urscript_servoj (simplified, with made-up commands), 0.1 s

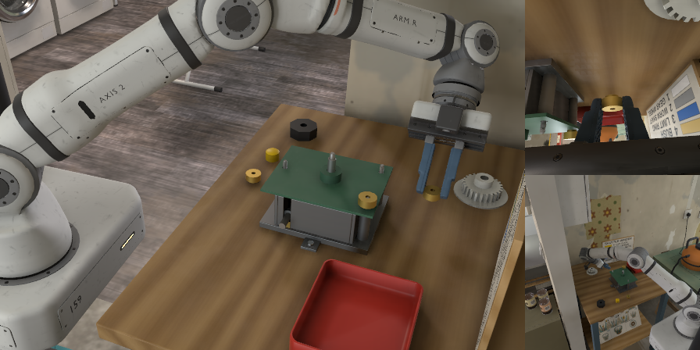R joints -31 53 56 -36 99 128, 656 199 921, -5 -71 -70, 100 -7 0, 23. Torso joints 385. Base. Camera 641 -534 1412, -27 78 -56, 95 33 0
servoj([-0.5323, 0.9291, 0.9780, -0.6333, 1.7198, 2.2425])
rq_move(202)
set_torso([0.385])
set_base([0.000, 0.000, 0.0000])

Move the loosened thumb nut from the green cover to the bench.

servoj([-0.5323, 0.9568, 1.0222, -0.6245, 1.6584, 2.2837])
rq_move(255)
